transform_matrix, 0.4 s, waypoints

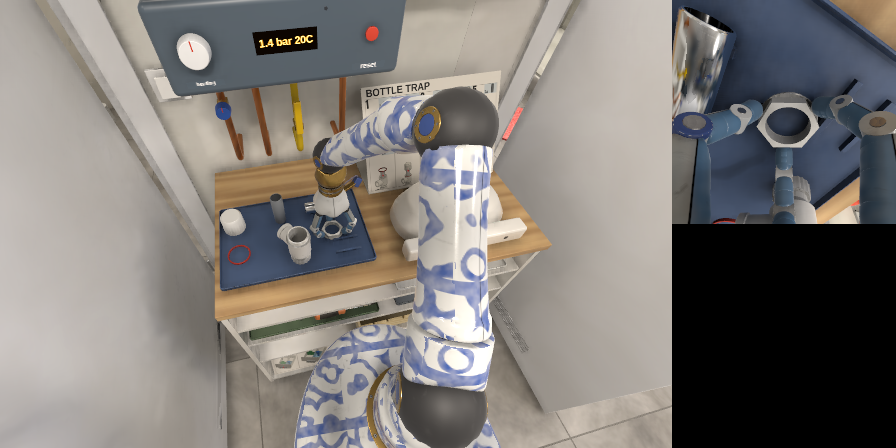R 527 79 23, 0 0 -100, -100 -7 0, 52, tips 0 -31 147, 32 18 147, -30 18 147. Base. Camera 14 140 713, 60 -9 -80, -14 -99 0
matrix: 0.067 -0.998 0.004 0.527 -0.998 -0.067 -0.002 0.079 0.002 -0.004 -1.000 0.023; gripper: 0.052; thumb: 0.000 -0.031 0.147; index: 0.032 0.018 0.147; middle: -0.030 0.018 0.147
base: 0.000 0.000 0.000

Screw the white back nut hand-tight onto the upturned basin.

matrix: 0.067 -0.998 0.004 0.527 -0.998 -0.067 -0.002 0.079 0.002 -0.004 -1.000 0.022; gripper: 0.033; thumb: 0.000 -0.009 0.138; index: 0.001 0.002 0.133; middle: 0.000 0.000 0.133
